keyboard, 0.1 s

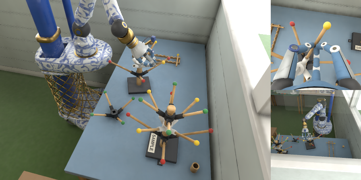R 97 592 779, 66 75 -3, -42 34 -84, 3, tips 0 -14 146, 7 5 144, -4 5 144. Base. Camera 819, 1 71 70, 100 -1 0

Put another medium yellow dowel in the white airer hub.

> a2 f2 w1 x2
